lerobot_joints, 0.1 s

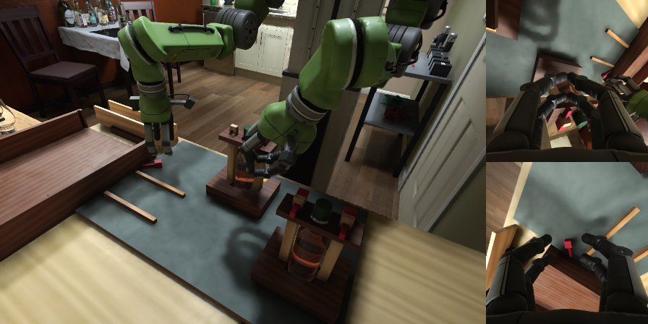R joints 5 -19 62 53 41 -129 3, 451 -250 913, -11 -7 -99, 79 60 -13, 45, tips 18 -30 146, 18 31 147, -18 30 147, -18 -30 146. L joints -7 -13 63 55 162 129 -102, 482 35 987, -6 -46 -89, 37 -83 41, 0, tips 18 7 146, 18 -6 146, -18 -6 146, -18 7 146. Torso joints 831. Base. Camera 853 196 1281, -72 -37 -59, -49 87 6
{"right_j1.pos": 4.9, "right_j2.pos": -18.5, "right_j3.pos": 62.2, "right_j4.pos": 53.4, "right_j5.pos": 41.4, "right_j6.pos": -128.9, "right_j7.pos": 3.3, "right_grip.pos": 36, "right_thumb_x.pos": 18.4, "right_thumb_y.pos": -30.4, "right_thumb_z.pos": 146.4, "right_index_x.pos": 18.4, "right_index_y.pos": 30.7, "right_index_z.pos": 146.9, "right_middle_x.pos": -18.4, "right_middle_y.pos": 30.1, "right_middle_z.pos": 146.7, "right_ring_x.pos": -18.4, "right_ring_y.pos": -30.3, "right_ring_z.pos": 146.4, "left_j1.pos": -6.5, "left_j2.pos": -13.5, "left_j3.pos": 62.9, "left_j4.pos": 54.6, "left_j5.pos": 161.9, "left_j6.pos": 128.8, "left_j7.pos": -102.0, "left_grip.pos": 0, "left_thumb_x.pos": 18.2, "left_thumb_y.pos": 6.5, "left_thumb_z.pos": 146.1, "left_index_x.pos": 18.4, "left_index_y.pos": -6.4, "left_index_z.pos": 146.3, "left_middle_x.pos": -18.4, "left_middle_y.pos": -6.4, "left_middle_z.pos": 146.0, "left_ring_x.pos": -18.4, "left_ring_y.pos": 6.6, "left_ring_z.pos": 146.0, "t1.pos": 831.0, "forward.pos": 0.0, "left.pos": 0.0, "turn_left.pos": 0.0}

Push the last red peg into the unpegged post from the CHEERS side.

{"right_j1.pos": 4.8, "right_j2.pos": -16.4, "right_j3.pos": 59.5, "right_j4.pos": 51.9, "right_j5.pos": 39.1, "right_j6.pos": -125.8, "right_j7.pos": 4.4, "right_grip.pos": 36, "right_thumb_x.pos": 18.4, "right_thumb_y.pos": -30.9, "right_thumb_z.pos": 146.4, "right_index_x.pos": 18.4, "right_index_y.pos": 30.9, "right_index_z.pos": 147.1, "right_middle_x.pos": -18.4, "right_middle_y.pos": 30.5, "right_middle_z.pos": 146.7, "right_ring_x.pos": -18.4, "right_ring_y.pos": -30.6, "right_ring_z.pos": 146.4, "left_j1.pos": -6.5, "left_j2.pos": -13.6, "left_j3.pos": 63.0, "left_j4.pos": 54.7, "left_j5.pos": 161.9, "left_j6.pos": 128.9, "left_j7.pos": -102.0, "left_grip.pos": 0, "left_thumb_x.pos": 18.2, "left_thumb_y.pos": 4.4, "left_thumb_z.pos": 144.9, "left_index_x.pos": 18.4, "left_index_y.pos": -3.4, "left_index_z.pos": 144.3, "left_middle_x.pos": -18.4, "left_middle_y.pos": -3.2, "left_middle_z.pos": 144.4, "left_ring_x.pos": -18.4, "left_ring_y.pos": 3.5, "left_ring_z.pos": 144.3, "t1.pos": 831.0, "forward.pos": 0.1, "left.pos": -0.1, "turn_left.pos": 0.0}
